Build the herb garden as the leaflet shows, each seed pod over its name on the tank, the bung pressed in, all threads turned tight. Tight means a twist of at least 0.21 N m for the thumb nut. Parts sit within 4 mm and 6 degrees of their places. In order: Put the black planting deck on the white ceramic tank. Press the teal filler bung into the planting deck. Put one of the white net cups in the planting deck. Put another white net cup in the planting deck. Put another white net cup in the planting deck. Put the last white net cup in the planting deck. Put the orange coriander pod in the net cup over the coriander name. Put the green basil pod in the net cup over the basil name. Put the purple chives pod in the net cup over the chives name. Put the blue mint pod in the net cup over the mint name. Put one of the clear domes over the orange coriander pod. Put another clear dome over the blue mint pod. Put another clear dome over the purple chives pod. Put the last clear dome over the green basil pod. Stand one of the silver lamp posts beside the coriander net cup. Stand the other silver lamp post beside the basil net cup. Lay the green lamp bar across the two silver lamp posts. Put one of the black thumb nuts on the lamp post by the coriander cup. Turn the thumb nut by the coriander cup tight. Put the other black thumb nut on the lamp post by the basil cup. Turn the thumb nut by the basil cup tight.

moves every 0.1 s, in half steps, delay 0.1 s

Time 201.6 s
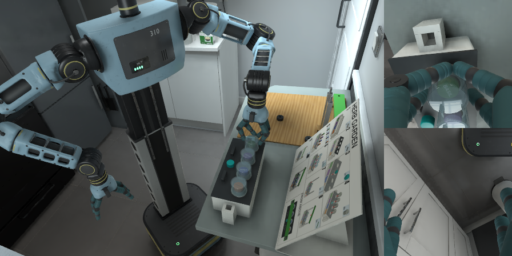C539 R400696390500600500581500558112t519434631i519566631m481566631r481434631e343590390 L534666427493599491588502452000t519512628i519497626m481471631r481530631e553607507

hold
hold
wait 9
Lt500502500i500498501m500516496r500484496
Lt500511502i500485504m500507498r500493498
Lt500523503i500470506m500494500r500505500
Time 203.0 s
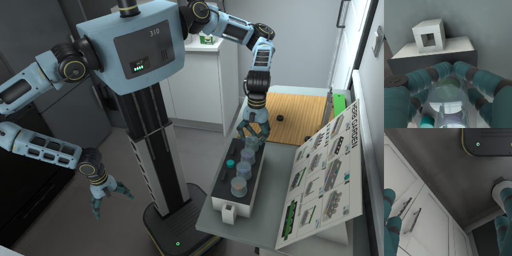C539 R400696390500600500581500558112t519434631i519566631m481566631r481434631e343590390 L534666427493599491588502452001t519513628i519496626m481471631r481530631e553607507

Lt500525502i500466504m500490500r500510500
Lm500489500r500511500
Lm500492500r500508500
Lm500497500r500503500
Li500497500
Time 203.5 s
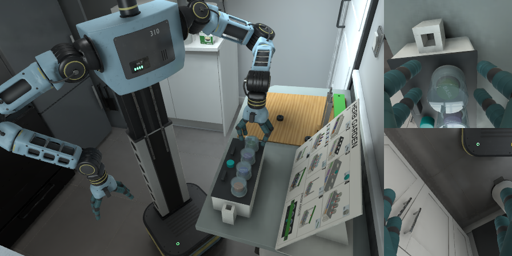C539 R400696390500600500581500558112t519434631i519566631m481566631r481434631e343590390 L534666427493599491588502452061t519540631i519462631m481460631r481540631e553607507

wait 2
L499486502
L499470502
L503442503
L513418503
L530398505501498498500
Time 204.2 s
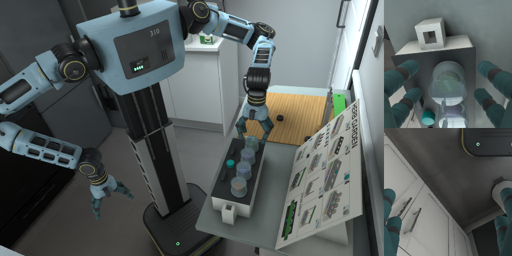C539 R400696390500600500581500558112t519434631i519566631m481566631r481434631e343590390 L534662427493599491588502452064t519540631i519460631m481460631r481540631e554606507

L549394508t500494500i500506500m500506500r500494500
L570400510504496498500t500488500i500512500m500512500r500488500
L586410511504494498500t500488500i500512500m500512500r500488500
L602424514504492498500t500488500i500512500m500512500r500488500
L612438514505492497500t500498500i500504499m500504499r500496499
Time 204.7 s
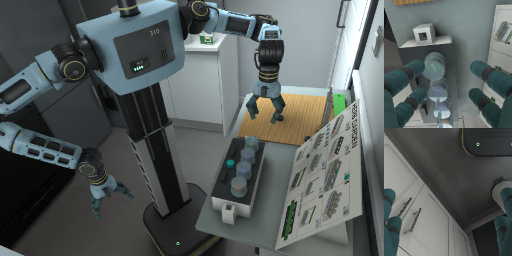C539 R400696390500600500581500558112t519434631i519566631m481566631r481434631e343590390 L545641428494600492589502454045t519530631i519469631m481468631r481532631e557598508

L619452515505492497500t500494499i500510498m500510498r500490498
L622464515507492495500t500499500i500503499m500503499r500497499
L624474515505492494500t500494499i500508498m500508498r500492498
L626484516505492494500t500499500i500501500m500501500r500499500
L626494516505492494500t500495499i500507499m500508499r500493499
